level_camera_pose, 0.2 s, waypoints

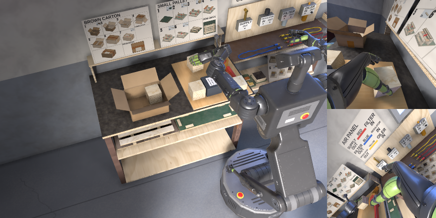R 719 1160 1496, -96 15 24, 26 9 96, 96, tips 15 -12 123, 21 106 124, 4 106 125, -13 107 122, -28 104 102. L 157 1353 1570, -40 67 63, 87 5 49, 96, tips 15 10 124, 21 -103 125, 4 -104 126, -13 -105 122, -28 -103 103. Base. Camera 1481, -4 77 63, 100 6 0
R680790624404515524526509596096t500500500i500500500m500500500r500500500l500500500 L539838642460567563587505549096t500500500i500500500m500500500r500500500l500500500 B500500500

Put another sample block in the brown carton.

L538844645460567563587505550095t500503500i501497500m500498500r500498500l500498499
